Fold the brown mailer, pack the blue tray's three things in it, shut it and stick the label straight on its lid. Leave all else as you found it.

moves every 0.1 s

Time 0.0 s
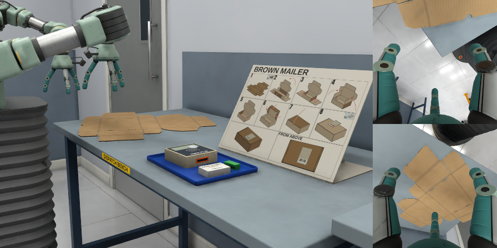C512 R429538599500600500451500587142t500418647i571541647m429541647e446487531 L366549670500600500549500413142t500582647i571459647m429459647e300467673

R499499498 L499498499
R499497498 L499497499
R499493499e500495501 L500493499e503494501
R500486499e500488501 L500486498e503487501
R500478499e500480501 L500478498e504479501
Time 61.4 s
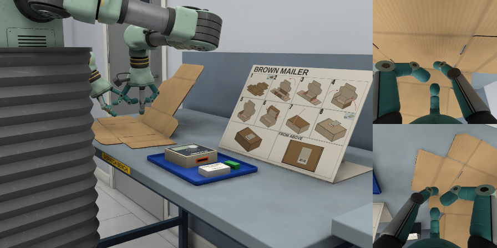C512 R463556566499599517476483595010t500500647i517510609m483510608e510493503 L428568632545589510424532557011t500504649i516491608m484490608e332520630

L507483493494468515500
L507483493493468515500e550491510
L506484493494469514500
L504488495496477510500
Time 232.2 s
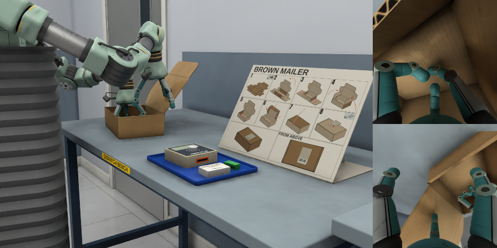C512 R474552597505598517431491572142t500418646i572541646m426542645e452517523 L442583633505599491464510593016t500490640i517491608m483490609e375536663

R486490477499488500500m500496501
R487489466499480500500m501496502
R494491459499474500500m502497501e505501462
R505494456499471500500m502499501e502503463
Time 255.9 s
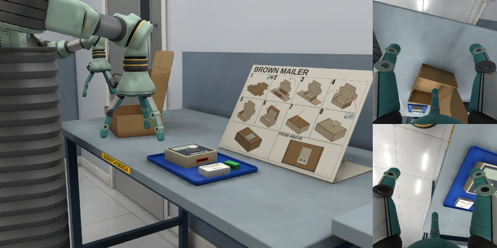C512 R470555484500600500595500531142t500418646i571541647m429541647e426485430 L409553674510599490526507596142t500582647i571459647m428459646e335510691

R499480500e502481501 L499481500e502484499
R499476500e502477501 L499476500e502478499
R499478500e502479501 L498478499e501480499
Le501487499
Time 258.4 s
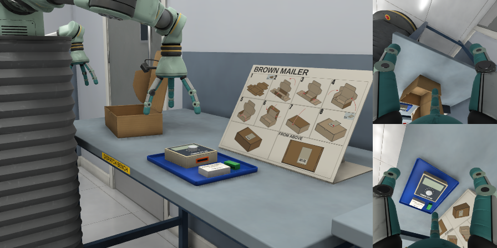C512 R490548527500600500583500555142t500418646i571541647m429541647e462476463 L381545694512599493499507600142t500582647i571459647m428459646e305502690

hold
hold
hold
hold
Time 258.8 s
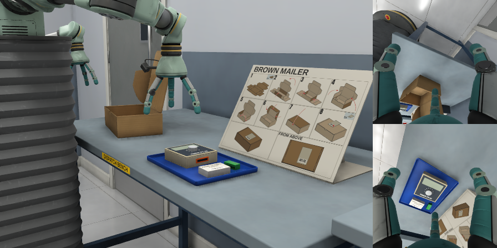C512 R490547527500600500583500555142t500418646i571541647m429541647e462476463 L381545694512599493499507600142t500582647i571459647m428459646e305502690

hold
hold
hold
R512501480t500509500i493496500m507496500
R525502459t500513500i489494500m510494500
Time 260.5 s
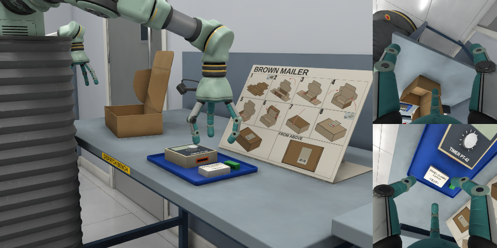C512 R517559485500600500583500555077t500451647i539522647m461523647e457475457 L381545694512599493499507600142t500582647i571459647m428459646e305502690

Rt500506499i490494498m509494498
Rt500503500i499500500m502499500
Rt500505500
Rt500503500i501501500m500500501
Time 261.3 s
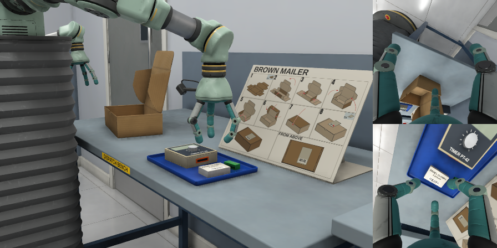C512 R517559485500600500583500555061t500459646i532518646m468519646e457475457 L381545694512599493499507600142t500582647i571459647m428459646e305502690

Rt500501501i503502501m497502501
hold
Rt500499500
R499501500
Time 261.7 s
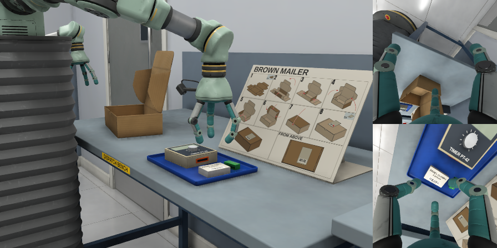C512 R517559485500600500583500555064t500460647i534520647m466520647e457475457 L381545694512599493499507600142t500582647i571459647m428459646e305502690

R498513499500502500500
R497527498500504500500
R497537498500504500500
R498539499
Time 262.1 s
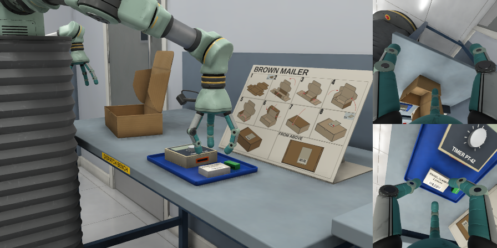C512 R517566485500600500585500553064t500460646i535520647m465520647e458478459 L381545694512599493499507600142t500582647i571459647m428459646e305502690

R498535499
R498530500
R498524499
R499520500
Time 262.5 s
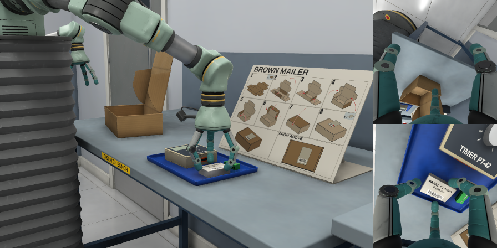C512 R517577485500600500586500552064t500460646i535520647m465520647e459483462 L381545694512599493499507600142t500582647i571459647m428459646e305502690

R499513500
R499506500
hold
hold
Rt500504500i496498500m504497500
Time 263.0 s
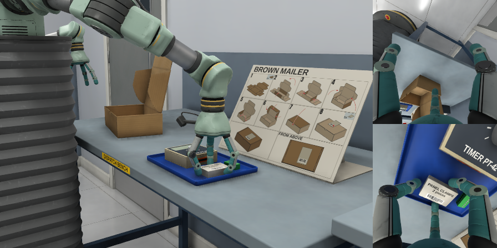C512 R517580485500600500586500552064t500460646i535520647m466520647e460485463 L381545694512599493499507600142t500582647i571459647m428459646e305502690

Rt500505500i495498500
Ri495498500m504497500
Rt500505500i495497500m505497500
Rt500505500i496497500m505497500
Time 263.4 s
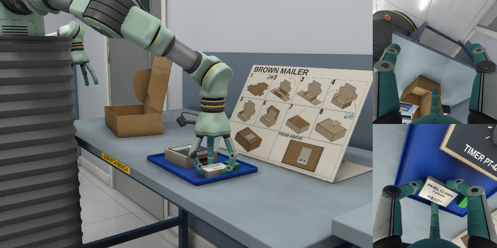C512 R517580485500600500586500552053t500466647i530517647m470517647e460485463 L381545694512599493499507600142t500582647i571459647m428459646e305502690

Rt500505500i496497500m505497500
Rt500502500i496498499m504498499
Rt500506498i490495497m509495497
Rt500510496i485492494m514492494
Ri485492494m515492494
R499497500
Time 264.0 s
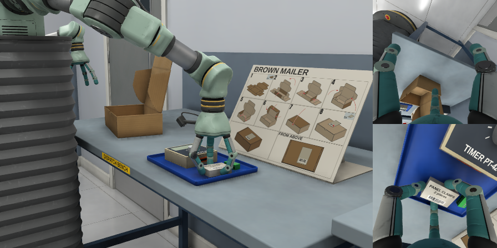C512 R517580485500600500586500552044t500471645i528514646m472513646e460485463 L381545694512599493499507600142t500582647i571459647m428459646e305502690

R499490500t500506498i485495495m515495495
R499480500m515496495
R499465500i485496495m515497495
R499452500
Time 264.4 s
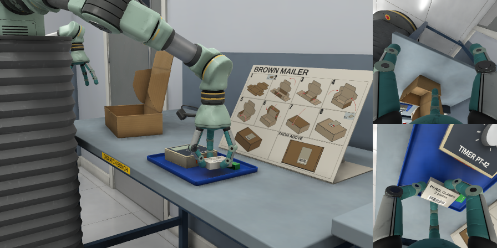C512 R517574485500600500586500552044t500472645i528514646m472513646e459483461 L381545694512599493499507600142t500582647i571459647m428459646e305502690

R499443500i484497495m516497495
R496441503500501500500
R487447516t500504499m516497495
R476457530i485497495m515498495
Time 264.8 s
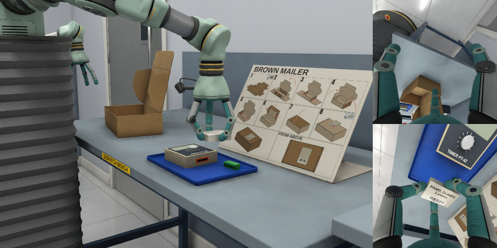C512 R515556487500600500586500551044t500472645i528514646m472514646e456475456 L381545694512599493499507600142t500582647i571459647m428459646e305502690

R465472546500502500500
R457485556i485498495
R453494562500503500500t500503499i484497495m516497495
R451497564
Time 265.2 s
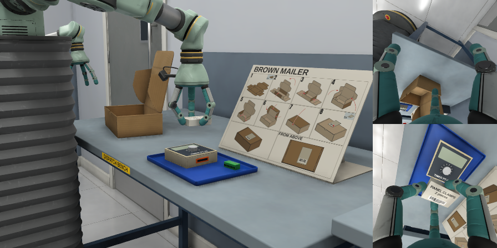C512 R502552505500600500587500549044t500473645i528515646m472514646e455472455 L381545694512599493499507600142t500582647i571459647m428459646e305502690

R451498564500502500500i484497495e514510515
R451499564500502500500m516498495e518512520
R451499565501503500500t500502500
R451499565i484498495
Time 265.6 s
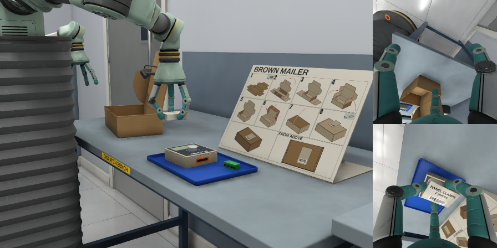C512 R487552525501600500588500547044t500472645i528515646m472515646e460476461 L381545694512599493499507600142t500582647i571459647m428459646e305502691

R452498565501503501500
R452498565m516498495
R453498566500503500500
R453499566500503500500t500501499
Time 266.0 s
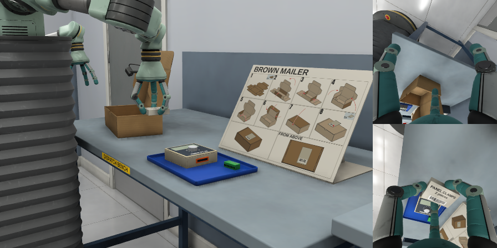C512 R472552546500600500589500545044t500472645i528515646m472515646e468483474 L381545694512599493499507600142t500582647i571459647m428459646e305502691

R454499566m517499495
R454499566501502501500
R454498566501503501500t500501500i483498495
R453498566
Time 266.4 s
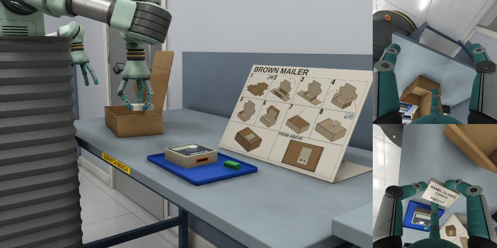C512 R458552568499600500591500542045t500472645i528515646m473515646e477489497 L381545694512599493499507600142t500582647i571459647m428459646e305502691

R453498566500503500500e511511589
R454499566e504509591
R457499567500503500500e497507590
R465499568e491505584
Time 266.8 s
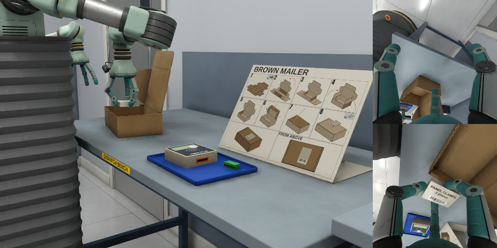C512 R444552589500600499592501540045t500472645i528515646m473515646e480492525 L381545694512599493499507600142t500582647i571459647m428459646e305502691

R488498566501503500500e489502568
R514498562501503500500e490501549
R540498553501503500500e492501531
R554498542e495500519
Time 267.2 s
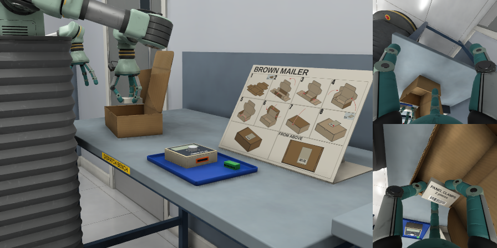C512 R448552609500600499593501537045t500472645i528515646m473515646e477492544 L381545694512599493499507600142t500582647i571459647m428459646e305502691

R545498526e497501510
R527499512501501500500e498502505
hold
hold
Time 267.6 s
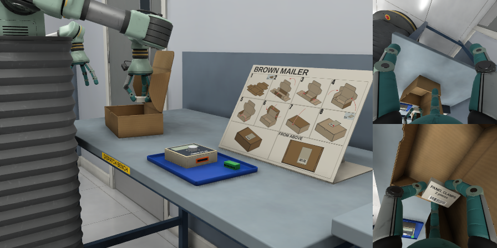C512 R457552614499600500593501536045t500472645i528515646m473515646e476492546 L381545694512599493499507600142t500582647i571459647m428459646e305502691

hold
hold
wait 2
R501498498
R501498498500500499500
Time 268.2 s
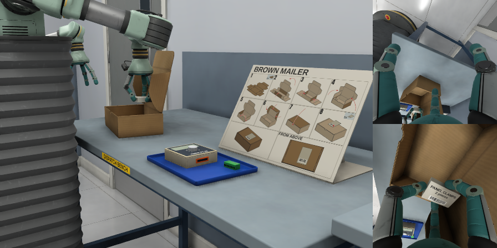C512 R457552614499600500593501536045t500472645i528515646m473515646e476492546 L381545694512599493499507600142t500582647i571459647m428459646e305502691

hold
R500499498
hold
hold
R495510502
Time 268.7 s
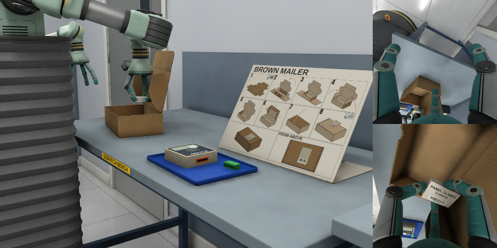C512 R458552614500600500593500536045t500472645i528515646m473515646e476492546 L381545694512599493499507600142t500582647i571459647m428459646e305502691

R490522505500499500500
R490535505
R493542502
R497546500
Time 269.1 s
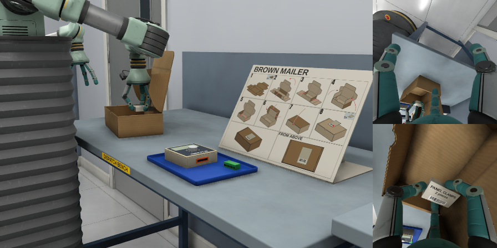C512 R455563616500600499593500537045t500472645i528515646m473515646e473499548 L381545694512599493499507600142t500582647i571459647m428459646e305502691

R499546499m516498495e483536498
R500541498
R500534498
R500526498
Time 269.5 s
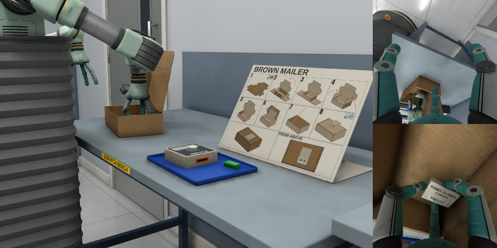C512 R455576616500600499593500537045t500472645i528515646m473515646e469509547 L381545694512599493499507600142t500582647i571459647m428459646e305502691

R499519499
R499511499
hold
hold
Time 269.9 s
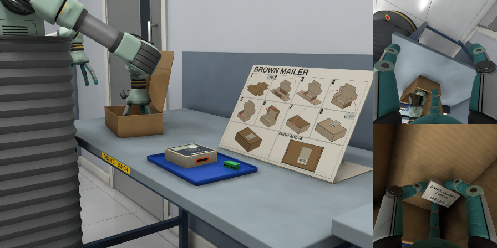C512 R455580616500600500593500537045t500472645i528515646m473515646e467512547 L381545694512599493499507600142t500582647i571459647m428459646e305502691

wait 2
Rt500501500i491499498m508499498
Rt500499500i499500500m501500500
Rt500498500i501501500m499501500
Rt500497500i502501500m498501500
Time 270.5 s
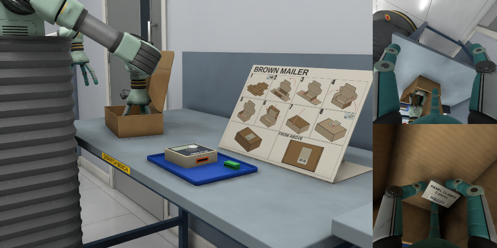C512 R455580616500600500593500537048t500471645i530516646m471516646e467512547 L381545694512599493499507600142t500582647i571459647m428459646e305502691

Rt500496500i503502500m497502500
Rt500494501i504503500m496503500
Rt500494501
Rt500495501i501501500m499502500
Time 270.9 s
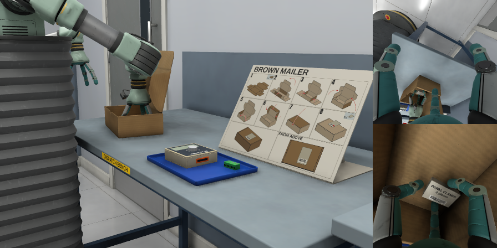C512 R455580616500600500593500537058t500465646i533519646m467519646e467512547 L381545694512599493499507600142t500582647i571459647m428459646e305502691

Rm500501500
Rt500498500
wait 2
R499493498
R499482498
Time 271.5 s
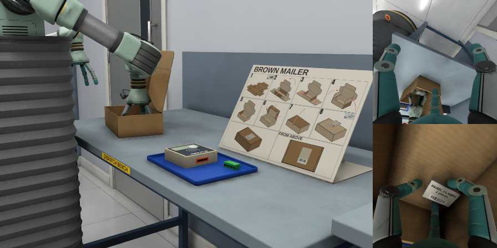C512 R455579616500600500593500537060t500462646i533518646m467519646e467512547 L381545694512599493499507600142t500582647i571459647m428459646e305502691

R500466499
R500450499
R500437499i500501500
R500431498
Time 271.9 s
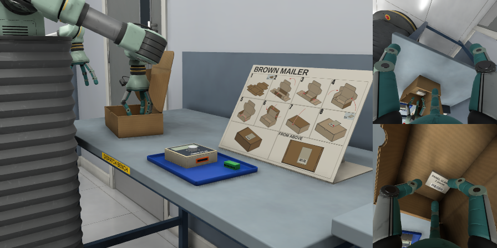C512 R455564616500600500593500537060t500462646i533519646m467519646e471503547 L381545694512599493499507600142t500582647i571459647m428459646e305502691

R500440498
R499461498
R499481498
hold
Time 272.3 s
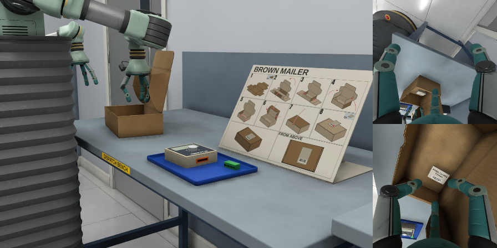C512 R455552616500600500593500537060t500462646i533519646m467519646e476492548 L381545694512599493499507600142t500582647i571459647m428459646e305502691

hold
hold
hold
R479499486500492500500t500508500i496497500m504497500e499506496
R459499472500483500500t500509500e500508491
